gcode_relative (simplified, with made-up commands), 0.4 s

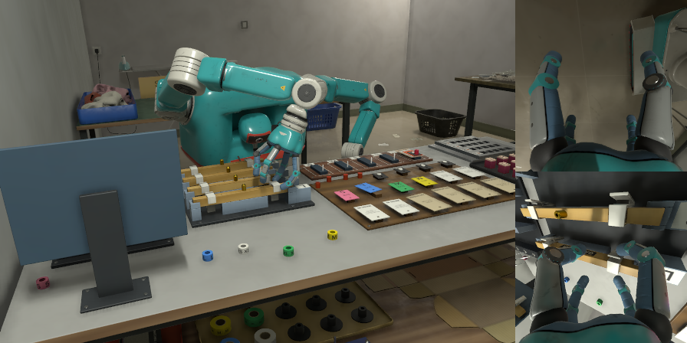R 539 -202 895, -7 -46 -89, 82 48 -31, 60, tips 0 -37 123, 37 0 123, 0 37 123, -37 0 123. L 147 399 545, 0 0 -100, 55 -83 0, 126, tips 0 73 123, 73 0 123, 0 -73 123, -73 0 123. Base. Camera 1358 -677 1241, -83 45 -33, 49 87 -4

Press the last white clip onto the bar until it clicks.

T1 G91 G1 X16.2 Y-9.0 Z10.8 A7.2 B-0.6 C0.1 S60.1
